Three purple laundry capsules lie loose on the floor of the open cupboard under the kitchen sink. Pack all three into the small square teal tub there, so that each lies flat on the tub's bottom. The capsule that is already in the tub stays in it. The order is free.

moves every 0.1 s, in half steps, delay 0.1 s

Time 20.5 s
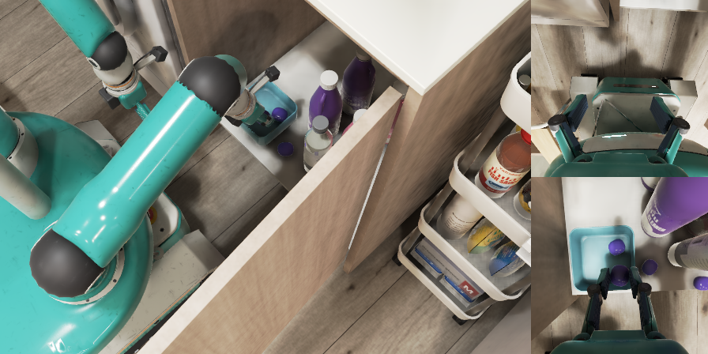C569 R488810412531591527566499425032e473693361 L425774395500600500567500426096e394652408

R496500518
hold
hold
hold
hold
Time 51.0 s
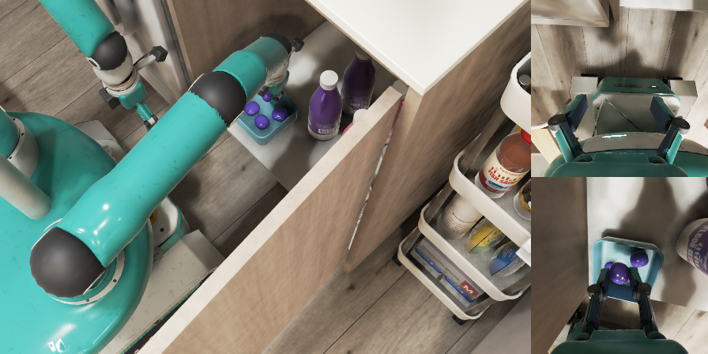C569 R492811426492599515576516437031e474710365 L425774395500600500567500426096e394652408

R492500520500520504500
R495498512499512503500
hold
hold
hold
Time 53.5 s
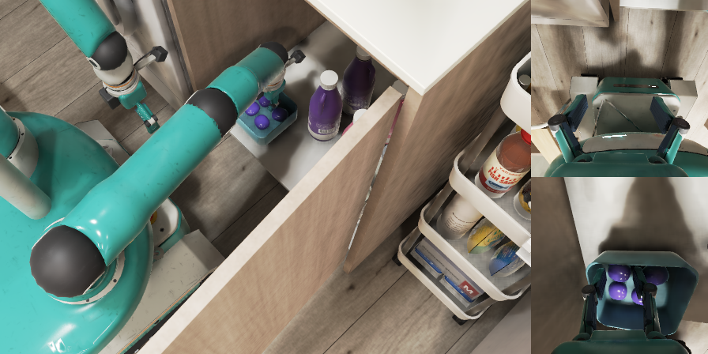C569 R490825431491598515566517427044e469729368 L425774395500600500567500426096e394652408

R497428495
R488418481
R477420465
R465426446
R456434433
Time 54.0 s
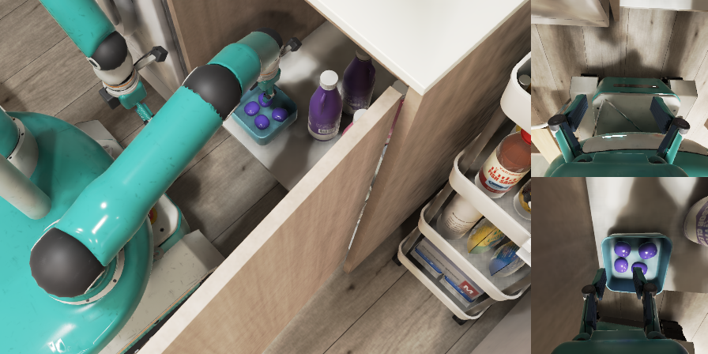C569 R487806425491598516566517427044e473705365 L425774395500600500567500426096e394652408

R456442433
R460450440
R470464455
R481476472
R491488487
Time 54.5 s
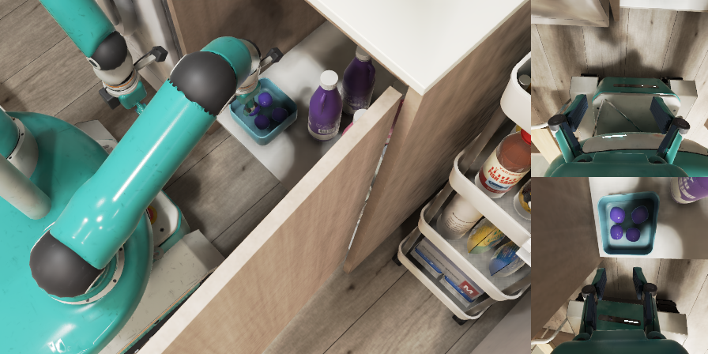C569 R477793410491598516566517427044e473682355 L425774395500600500567500426096e394652408

hold
hold
hold
hold
hold
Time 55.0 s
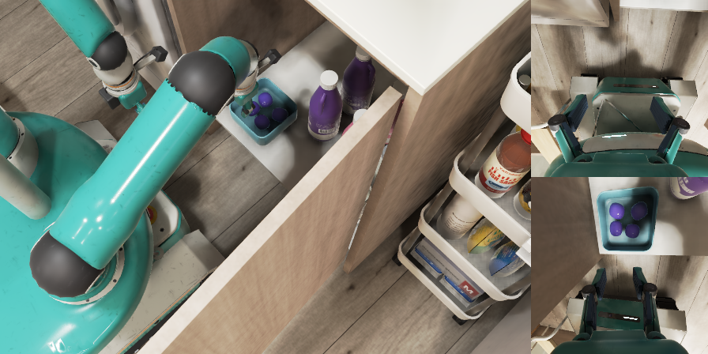C569 R476792409491598515566517427044e473680355 L425774395500600500567500426096e394652408

hold
hold
hold
hold
hold
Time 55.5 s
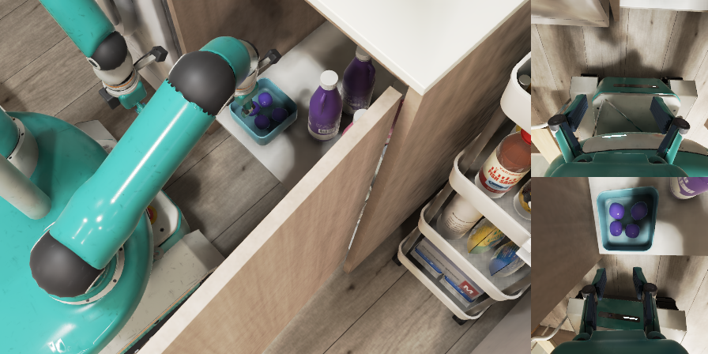C569 R476792409491598515566517427044e473680355 L425774395500600500567500426096e394652408

hold
hold
hold
hold
hold
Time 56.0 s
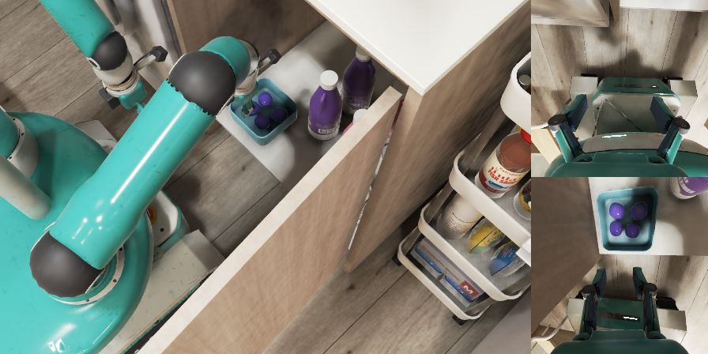C569 R476792409491598515566517427044e473680355 L425774395500600500567500426096e394652408

hold
hold
hold
hold
hold
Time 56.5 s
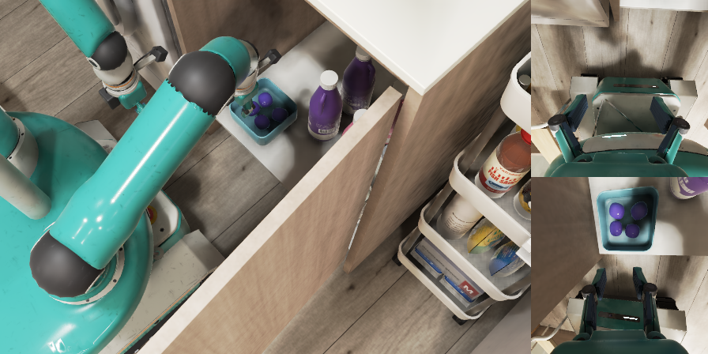C569 R476792409491598515566517427044e473680355 L425774395500600500567500426096e394652408

done
